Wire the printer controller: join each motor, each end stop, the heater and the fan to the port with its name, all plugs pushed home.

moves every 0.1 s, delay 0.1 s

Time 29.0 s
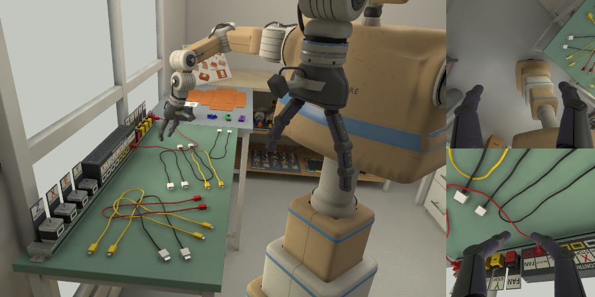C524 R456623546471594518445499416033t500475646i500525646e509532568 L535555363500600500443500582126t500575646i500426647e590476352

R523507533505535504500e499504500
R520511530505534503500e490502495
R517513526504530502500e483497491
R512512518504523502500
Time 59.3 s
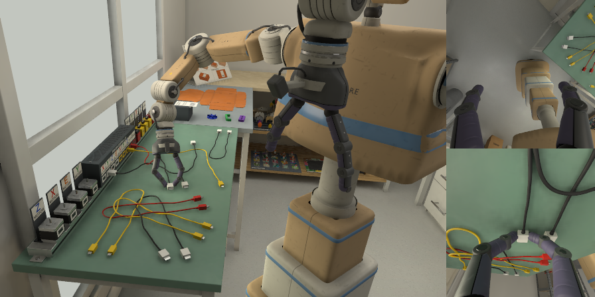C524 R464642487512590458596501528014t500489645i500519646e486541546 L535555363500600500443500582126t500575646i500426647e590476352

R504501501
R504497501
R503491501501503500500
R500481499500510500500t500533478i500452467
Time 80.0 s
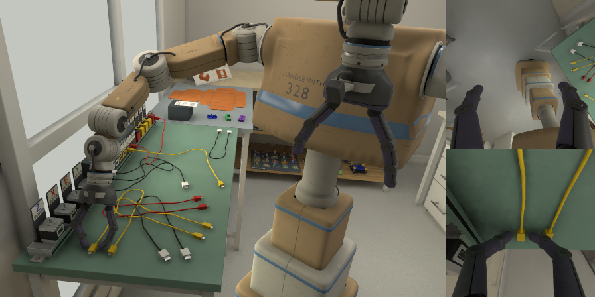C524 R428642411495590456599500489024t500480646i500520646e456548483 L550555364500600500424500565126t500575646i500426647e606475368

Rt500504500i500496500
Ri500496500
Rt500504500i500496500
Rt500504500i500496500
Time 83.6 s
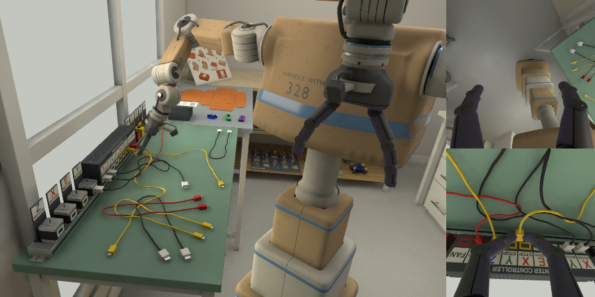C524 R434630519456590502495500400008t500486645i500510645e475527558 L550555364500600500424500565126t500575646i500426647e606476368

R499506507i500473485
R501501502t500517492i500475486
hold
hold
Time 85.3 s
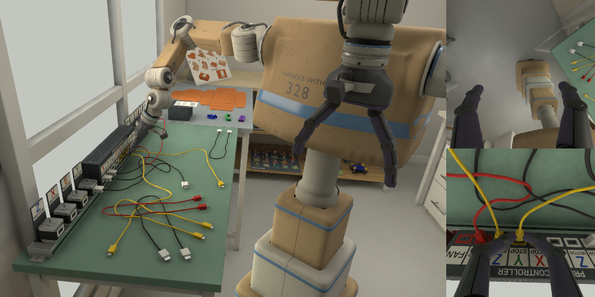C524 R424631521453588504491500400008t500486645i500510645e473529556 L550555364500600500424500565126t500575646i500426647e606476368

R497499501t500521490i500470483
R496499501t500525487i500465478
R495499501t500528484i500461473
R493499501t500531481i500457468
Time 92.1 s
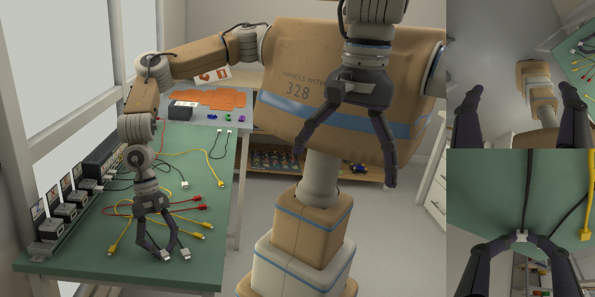C524 R471642407526590465580500560013t500487644i500517645e457548479 L550555364500600500424500565126t500575646i500426647e606475368

R500482503500507500500t500532480i500452466
R498474504500514500500t500527484i500458473
R494470509500523500500t500522489i500465481e491486523
R490471514500530500500t500517493i500473487e492488526
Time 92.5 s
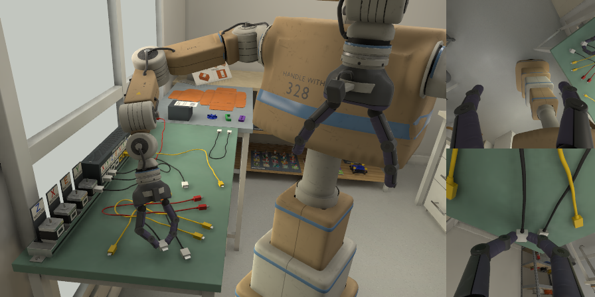C524 R469633409518590461590500543013t500487644i500517645e454544486 L550555364500600500424500565126t500575646i500426647e606475368

R485474518500534500500t500518492i500471486e494491527
R482479521500535500500t500522489i500466482e496493524
R479483523500536500500t500526485i500462477e497493521
R478486524500536500500t500530482i500458472
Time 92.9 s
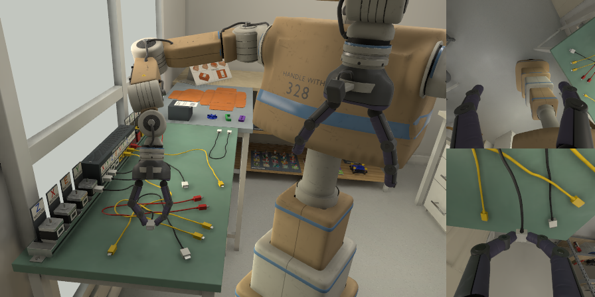C524 R460624417496590456600500493013t500486645i500516646e451540497 L550555364500600500424500565126t500575646i500426647e606476368

R477490525500536500500t500533479i500454467
R476493526500537500500t500535476i500451462
R477496525500536500500t500535477
R476499524500536500500
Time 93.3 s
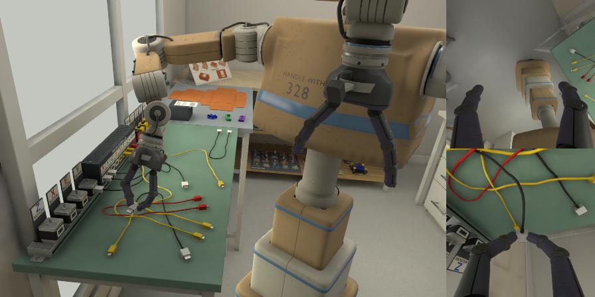C524 R449621428475590464582500443013t500487644i500516645e451539502 L550555364500600500424500565126t500575646i500426647e606476368

R475501523501536500500t500534477
R474504523501536500500
R475508521500536501500e501503483
R475512520500537501500e502504478
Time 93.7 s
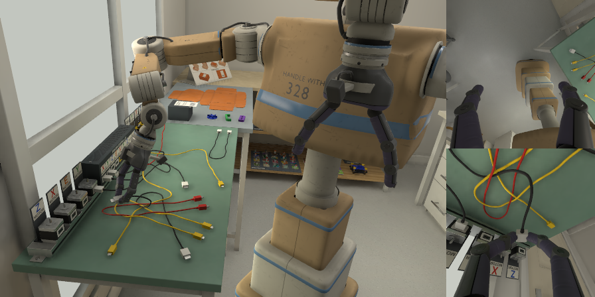C524 R436623438460590482541500409013t500487644i500517645e451540498 L550555364500600500424500565126t500575646i500426647e606475368

R478514516500534500500
R482517513501531500500
R488515508501523501500
R493510504500515501500
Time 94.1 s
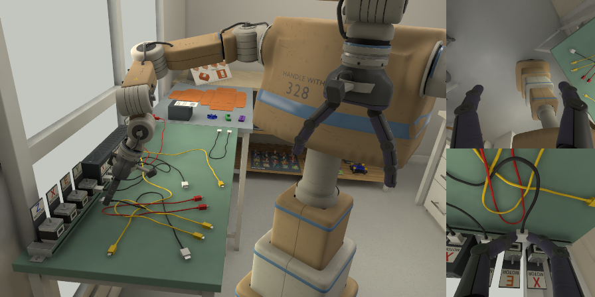C524 R427631443456590501498501400013t500487644i500517645e453544490 L550555364500600500424500565126t500575646i500426647e606475368

R498504502500508501500t500532479i500452465
Rt500527484i500458473
Rt500522489i500465480
Rt500516493i500472487
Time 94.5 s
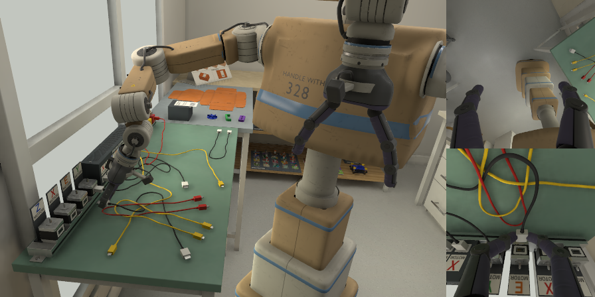C524 R427632444456590505491501400013t500487644i500517646e454545488 L550555364500600500424500565126t500575646i500426647e606475368

Ri500474488
hold
hold
R493497502499499501500
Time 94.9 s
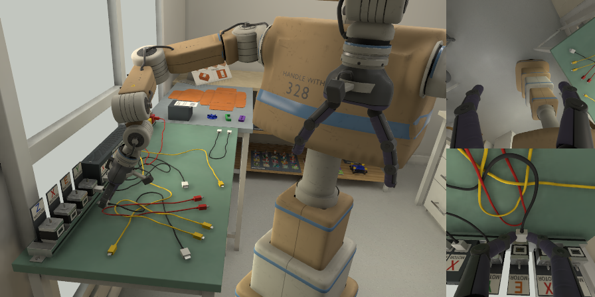C524 R427632444456590504491500400014t500486645i500517646e454545488 L550555364500600500424500565126t500575646i500426647e606475368

R486496503498498502500
R484496504
R487497503
R492498501
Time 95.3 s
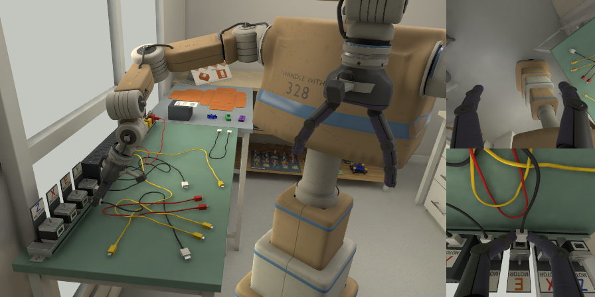C524 R420631445454589502493499400014t500486645i500517646e453544491 L550555364500600500424500565126t500575646i500426647e606475368

R496498501500500501500
R498498501
R499499501
R499499501
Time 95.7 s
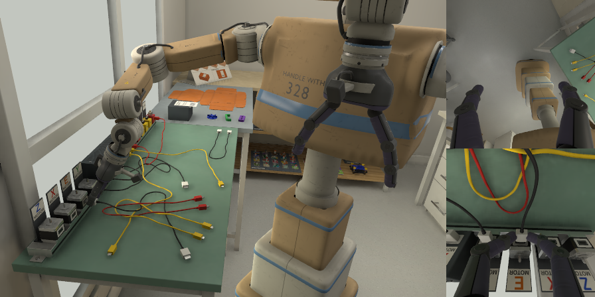C524 R418632445454589502493499400014t500486645i500517646e453544491 L550555364500600500424500565126t500575646i500426647e606475368

R499498501
R498498502t500519491i500471486
R496499502t500523488i500466481
R495499502t500526486i500462477
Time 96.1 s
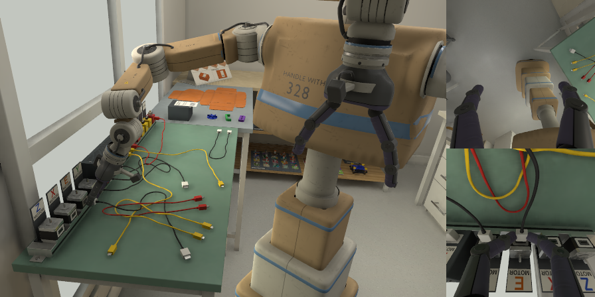C524 R417632445454589502493499400014t500486645i500516646e453544491 L550555364500600500424500565126t500575646i500426647e606475368

R493499503t500529483i500458472
R491499503t500532480i500454467
R490499503t500535476i500451462
R489499504t500534477
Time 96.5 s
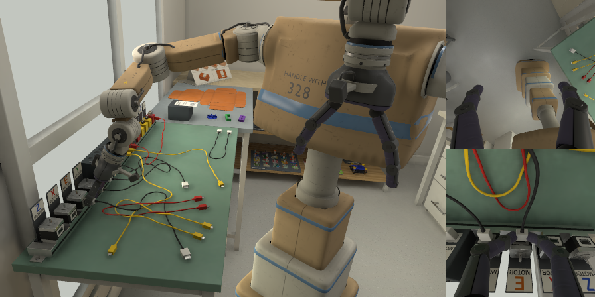C524 R416631445455589502493499400013t500487644i500516645e453544491 L551555364500600500424500565126t500575646i500426647e606476368

R488499505t500534477i500451463
hold
R491499504
hold
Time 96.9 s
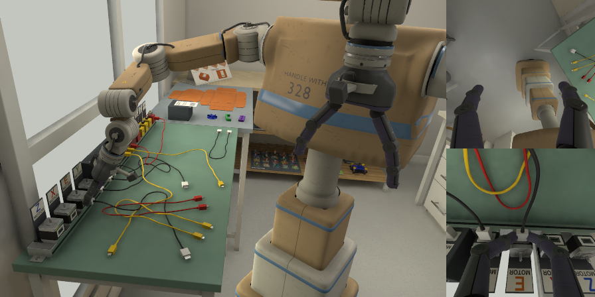C524 R415632445455589502494499400013t500488644i500517645e453544491 L551555364500600500424500565126t500575646i500426647e606476368

hold
R496498502500500500500t500527484i500459475
R501498500t500510496i500484494
R501499499500500500500t500499500i500501500
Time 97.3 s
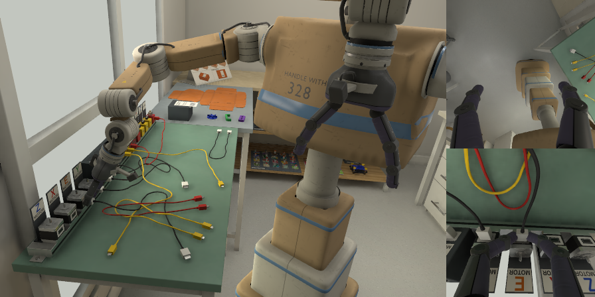C524 R416632445455589502494499400014t500487644i500517645e453544491 L550555364500600500424500565126t500575646i500426647e606476368

R501498498t500497500i500503500
R502494499
R505489500500498500500
R513483504500491500500
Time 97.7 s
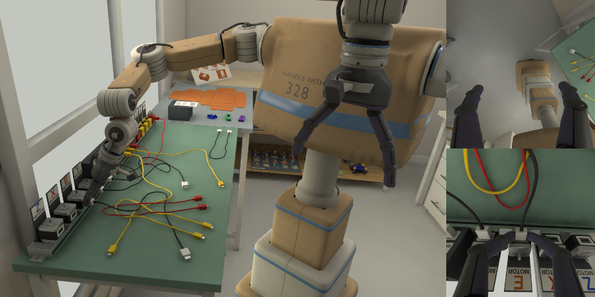C524 R416630445455590501495499400020t500483645i500519645e452543492 L550555364500600500424500565126t500575646i500426647e606475368

R523478510500483500500t500495500i500503500
R532479520500474500500t500493501i500504501
R539484527500467500500
R544489531500463500500t500496501i500503501
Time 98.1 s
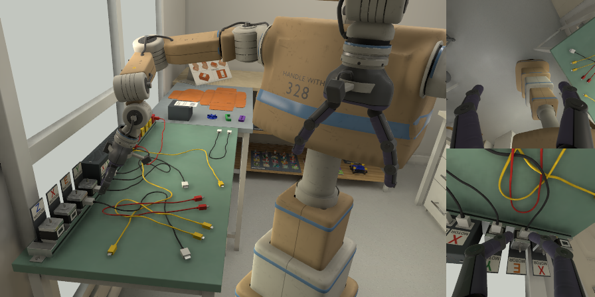C524 R428622452457589485531499405029t500478645i500523646e451538512 L550555364500600500424500565126t500575646i500426647e606475368

R546494533500462499500
R546497534501461499500
R545499533500461500500
R544501533500462500500
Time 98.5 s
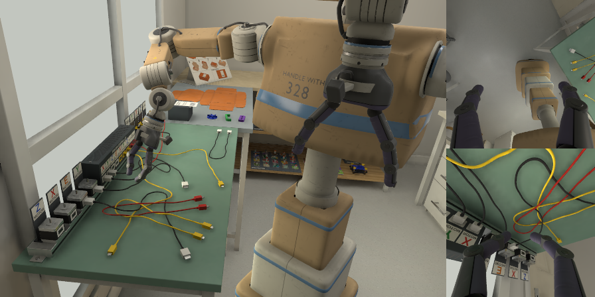C524 R446621466471590466576500435032t500476646i500524647e460534540 L550555364500600500424500565126t500575646i500426647e606476368

R544502534500461499500
R543505533500461499500e531485535
R542508533499461500500e527489527
R539512531499463500500e519492517
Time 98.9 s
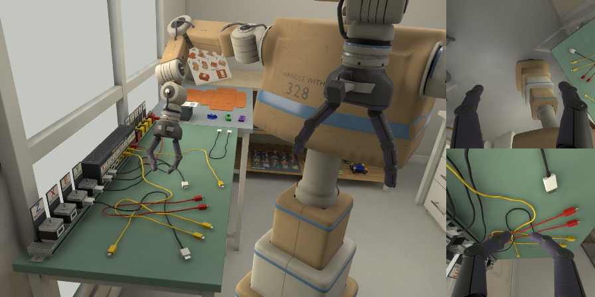C524 R465624481495590456599500487032t500476646i500524647e473527557 L550555364500600500424500565126t500575646i500426647e606476368

R534514527500466500500e508495507
R526515520500473500500
R516511512500483500500
R508506506500491500500
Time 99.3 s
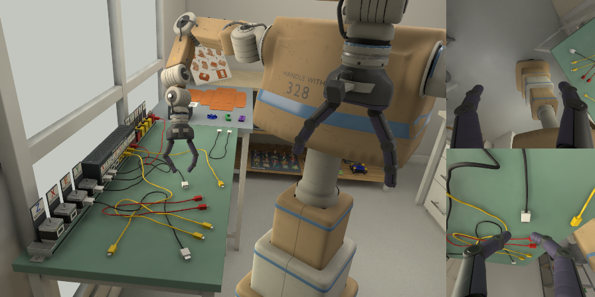C524 R476630490512590457596500526032t500476646i500524647e475526558 L550555364500600500424500565126t500575646i500426647e606476368

R503501502
hold
hold
R502506500501502500500
R502514499501503500500
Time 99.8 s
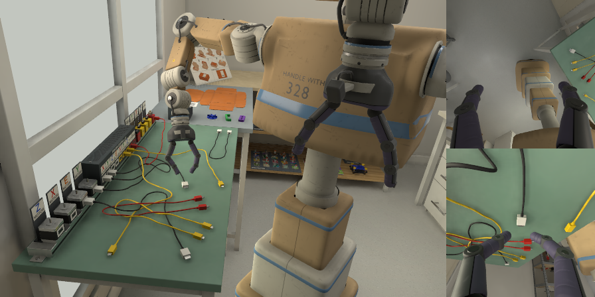C524 R476631491513590458596500528032t500476646i500524647e474527557 L550555364500600500424500565126t500575646i500426647e606476368

R502521499500503500500
R502522500500503500500
R502517501
R501510500t500504500i500495500
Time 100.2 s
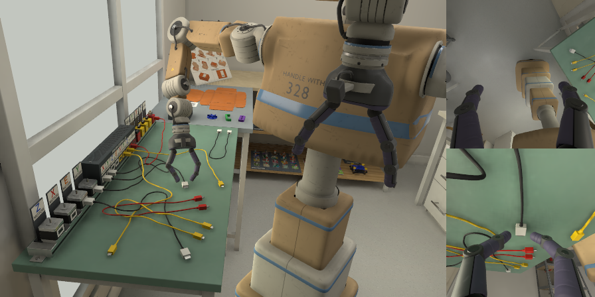C524 R477640491512590458597499524032t500476646i500524647e469531552 L550555364500600500424500565126t500575646i500426647e606476368

R501504500500500501500
Ri500495500
Rt500504500i500495500
Rt500504500i500495500
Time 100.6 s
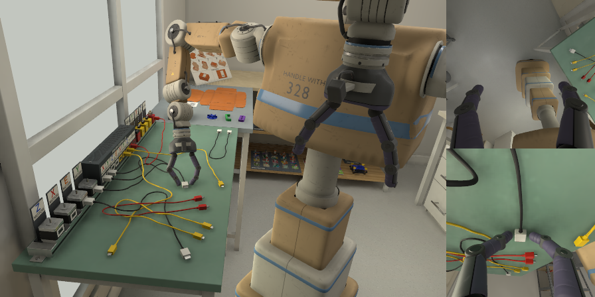C524 R477641490511590457597500524027t500479646i500522647e469532552 L550555364500600500424500565126t500575646i500426647e606476368

Rt500504500i500495500
Rt500504500i500495500
Rt500505500i500494500
Rt500505500
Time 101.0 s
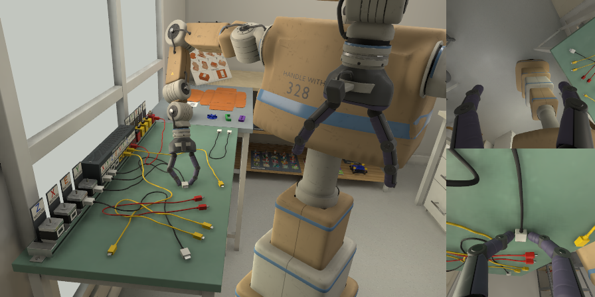C524 R477641490511590457597500524021t500482646i500520647e469532552 L550555364500600500424500565126t500575646i500426647e606476368

Rt500505500i500500499
Rt500501499i500497499
Rt500515493i500476489
Rt500528484i500457474
Rt500537476i500449461
